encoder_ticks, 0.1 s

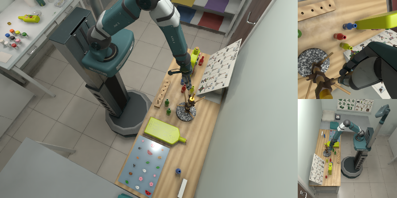R joints -14 42 117 2 -99, 541 81 276, 48 -50 -73, -10 79 -61, 0, tips 15 39 124, 21 54 125, 4 53 125. Torso joints 858. Base. Camera 550 -421 1163, -21 35 -91, 91 41 -6
1892,2527,3374,2073,927,0,15,39,124,21,54,125,4,53,125,858,0,0,2048

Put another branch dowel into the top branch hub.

1896,2538,3361,2089,904,0,16,42,124,21,52,124,4,52,124,858,0,0,2048
